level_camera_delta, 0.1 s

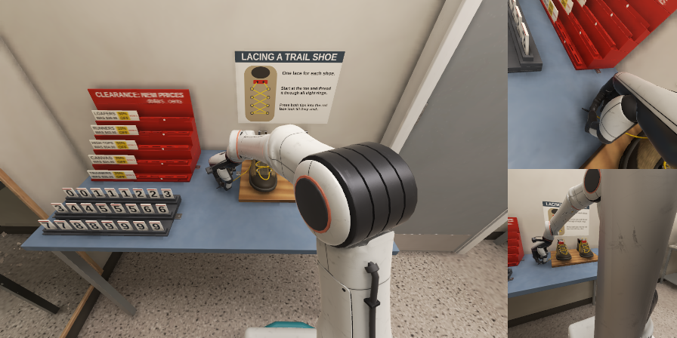R -128 584 609, 0 100 -1, -59 1 81, 0, tips 24 57 155, 26 75 157, 9 61 102, -14 57 91, -30 56 82. Base. Camera 587, 0 63 78, 100 0 0

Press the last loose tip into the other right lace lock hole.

R496487497500500500500t503519489i504481489m500500495r499500496l501501496 B500500500
